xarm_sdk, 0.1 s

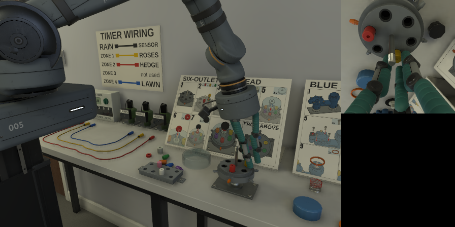R 492 374 83, 23 12 -97, -85 51 -13, 17. Base. Camera 614 -211 388, -52 81 -28, 85 53 -4
arm.set_servo_cartesian([491.6, 374.3, 83.0, -172.1, 12.8, -119.4])
arm.set_gripper_position(114)
base.move(0.0, 0.0, 0.0)

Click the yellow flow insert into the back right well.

arm.set_servo_cartesian([492.2, 373.6, 84.0, -171.6, 12.6, -119.3])
arm.set_gripper_position(182)
